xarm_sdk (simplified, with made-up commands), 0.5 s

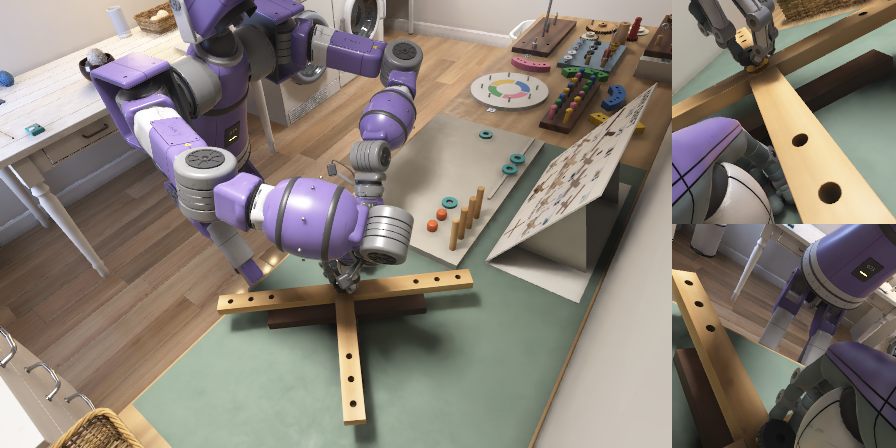R 538 -189 108, -1 0 -100, -97 23 1, 25, tips 14 28 124, 25 68 125, 6 68 124, -10 40 63. L 471 -58 19, -13 -11 -98, -65 76 0, 20, tips 15 -29 124, 24 -64 125, 6 -65 125, -10 -40 66. Base. Camera 876 -542 736, -49 52 -70, 79 61 -10
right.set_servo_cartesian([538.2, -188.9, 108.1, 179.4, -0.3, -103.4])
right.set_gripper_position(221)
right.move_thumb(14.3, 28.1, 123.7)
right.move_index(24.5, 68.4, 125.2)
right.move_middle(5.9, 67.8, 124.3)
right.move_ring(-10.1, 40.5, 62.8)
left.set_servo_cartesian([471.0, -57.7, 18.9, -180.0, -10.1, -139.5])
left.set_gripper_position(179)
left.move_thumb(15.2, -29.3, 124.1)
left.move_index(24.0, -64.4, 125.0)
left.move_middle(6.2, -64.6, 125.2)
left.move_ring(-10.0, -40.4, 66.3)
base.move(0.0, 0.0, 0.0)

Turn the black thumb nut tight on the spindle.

right.set_servo_cartesian([537.4, -188.9, 104.8, 180.0, -0.2, -157.6])
right.set_gripper_position(86)
right.move_thumb(18.8, 56.6, 112.5)
right.move_index(21.6, 50.9, 119.7)
right.move_middle(5.9, 53.4, 119.0)
right.move_ring(-10.1, 41.6, 57.4)
left.set_servo_cartesian([471.0, -58.0, 18.9, -180.0, -10.1, -139.5])
left.set_gripper_position(182)
left.move_thumb(15.3, -29.2, 124.1)
left.move_index(24.0, -64.5, 125.0)
left.move_middle(6.2, -63.9, 125.0)
left.move_ring(-10.0, -40.4, 66.4)
base.move(0.0, 0.1, 0.0)
